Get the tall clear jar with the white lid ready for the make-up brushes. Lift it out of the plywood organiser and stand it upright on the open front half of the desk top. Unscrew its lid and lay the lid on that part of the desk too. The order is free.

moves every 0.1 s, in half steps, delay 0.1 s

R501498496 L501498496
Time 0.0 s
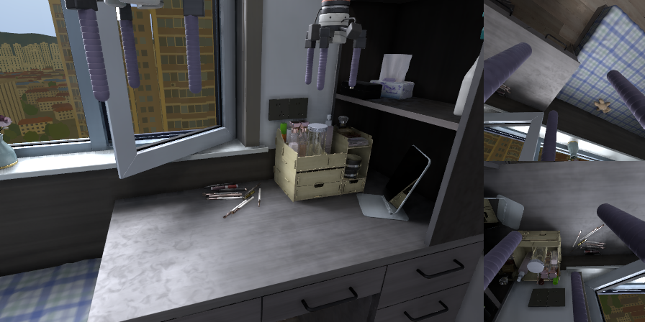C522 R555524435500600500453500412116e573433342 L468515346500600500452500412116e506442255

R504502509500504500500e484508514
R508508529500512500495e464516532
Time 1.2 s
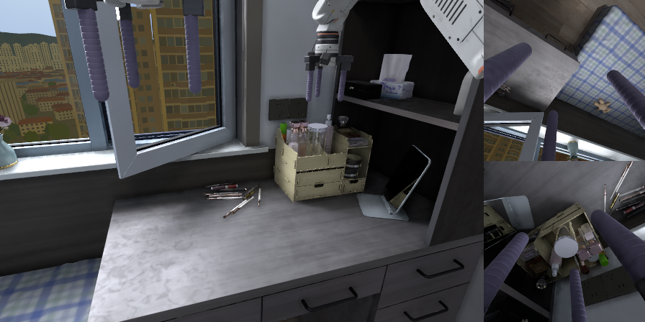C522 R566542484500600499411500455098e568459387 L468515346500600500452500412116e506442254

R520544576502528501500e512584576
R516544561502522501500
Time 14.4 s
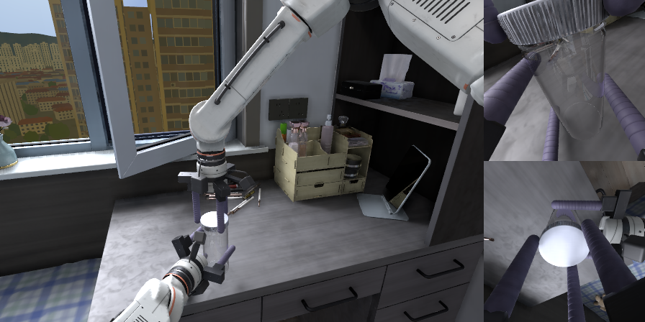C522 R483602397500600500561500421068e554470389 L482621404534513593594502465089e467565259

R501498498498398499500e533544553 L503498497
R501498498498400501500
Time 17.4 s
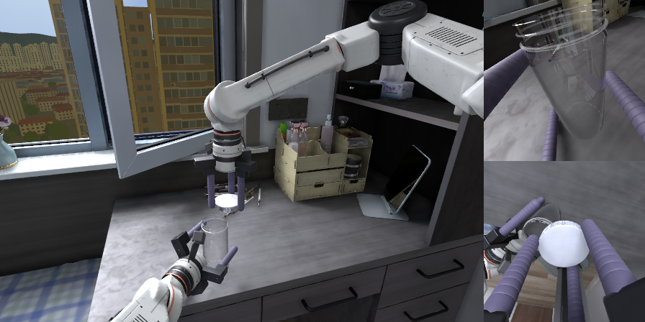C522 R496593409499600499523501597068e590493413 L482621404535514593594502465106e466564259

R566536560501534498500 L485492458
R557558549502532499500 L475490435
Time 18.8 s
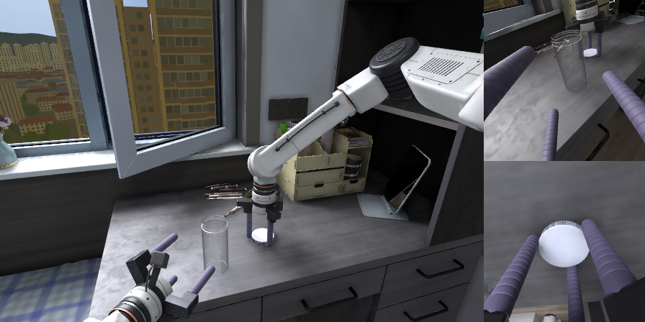C522 R517637429500600500558500581068e592511417 L471609373535514593594502465106e452553227

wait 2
L499498496
R501496498
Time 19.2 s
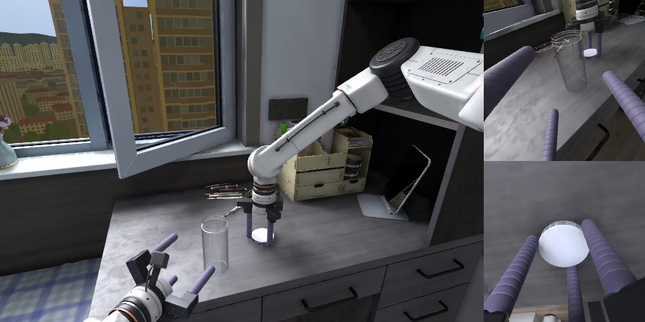C522 R516637429500600500558500581068e592511417 L471609373535514593594502465106e452553227

hold
L501498496
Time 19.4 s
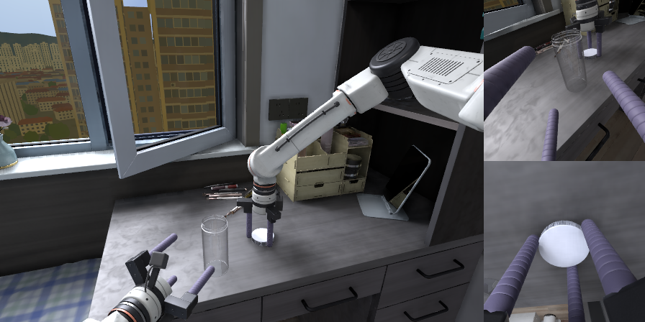C522 R516637429500600500558500581068e592511417 L470609373535514593594502465106e452553227

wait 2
R501498498500500500520
hold
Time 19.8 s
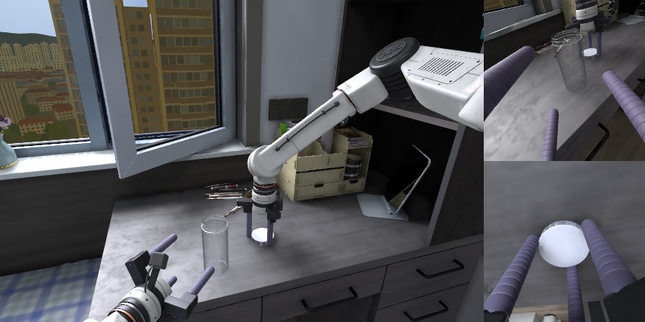C522 R516637429500600500558500581068e592511417 L470609373535514593594502465106e452553227

hold
hold
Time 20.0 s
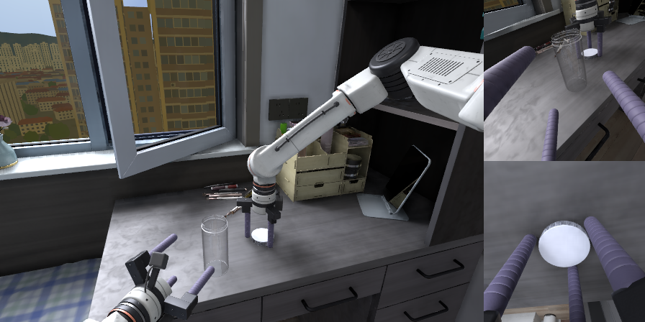C522 R516637429500600500558500581088e592511417 L470609373535514593594502465106e452553227

hold
hold
R501484498500500500508
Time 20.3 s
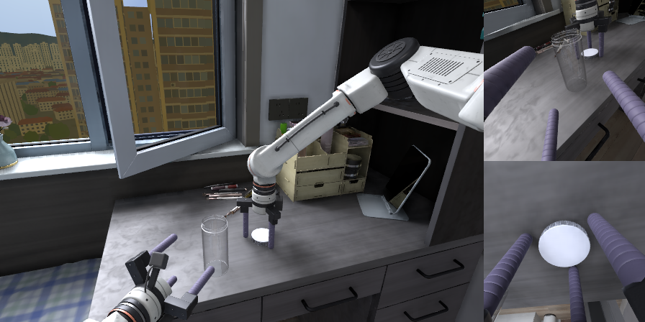C522 R516637429500600500558500581088e592511417 L470609373535514593594502465106e452553227

R501462498
R501434496500500500513
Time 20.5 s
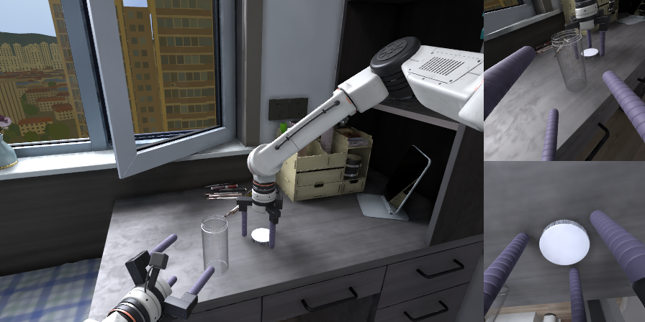C522 R516634429500600500558500581096e594510417 L470609373535514593594502465106e452553227

R501408496e538476496
R501404498500500500507
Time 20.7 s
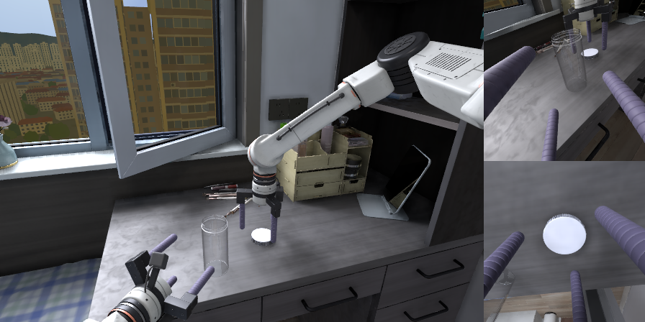C522 R516624429500600500558500581109e599507417 L470609373535514593594502465106e452553227

R502418499
R502446499 L501498498
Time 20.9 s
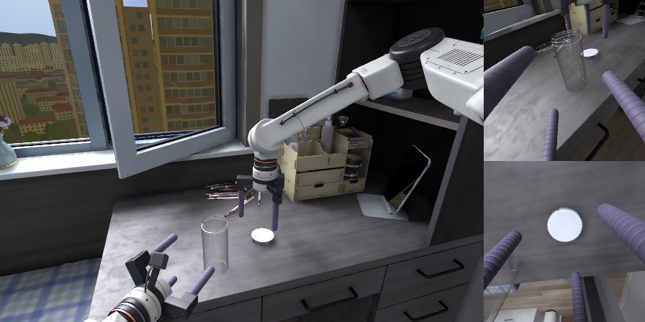C522 R516615429499600500558500581116e603505416 L470609373535514593594502465106e452553227

R501476498
R501494498
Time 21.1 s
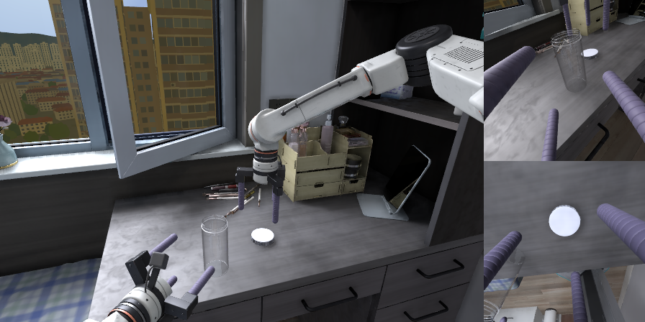C522 R516612429499600500558500581116e604504416 L470609373535514593594502465106e452553227

hold
hold
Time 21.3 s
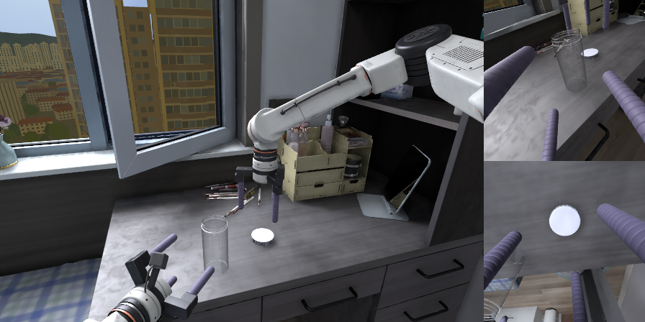C522 R516612429500600500558500581116e604504416 L470609373535514593594502465106e452553227

hold
hold
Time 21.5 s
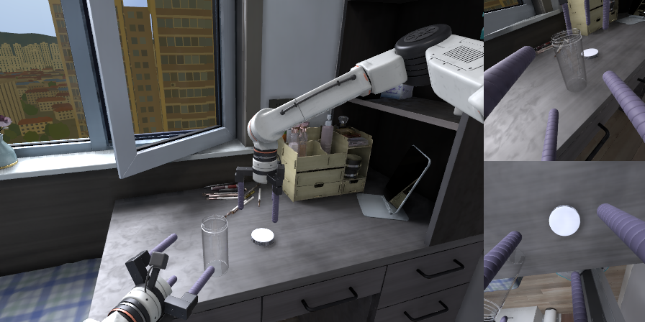C522 R516612429500600500558500581116e604504416 L470609373535514593594502465106e452553227

hold
hold
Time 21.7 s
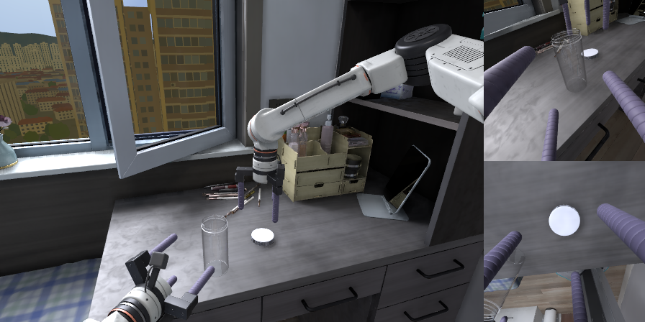C522 R516612429500600500558500581116e604504416 L470609373535514593594502465106e452553227

hold
hold
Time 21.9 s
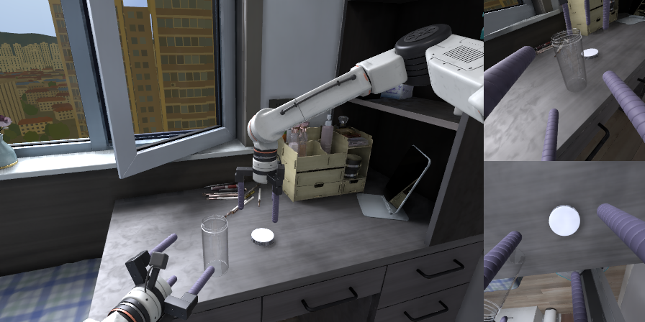C522 R516612429500600500558500581116e604504416 L470609373535514593594502465106e452553227

done
